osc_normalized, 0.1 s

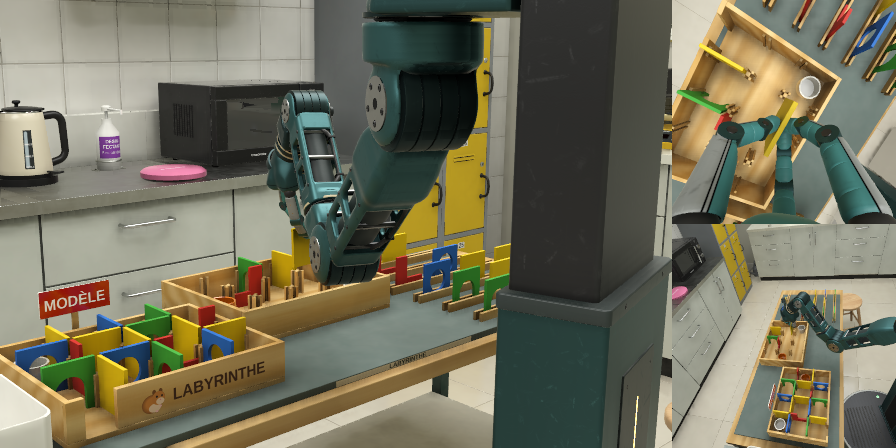R 488 -362 163, -4 -32 -95, -97 23 -4, 1, tips 0 -14 152, 6 3 152, -6 3 151. Base. Camera -377 865 486, 54 -82 -20, -83 -55 0

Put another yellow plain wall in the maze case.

[0.001, -0.002, -0.040, 0.004, -0.006, 0.000, 0.94, 0.000, 0.000, 0.000, 0.000, 0.000, 0.000, 0.000, 0.000, 0.000, 0.000, 0.000, 0.000]
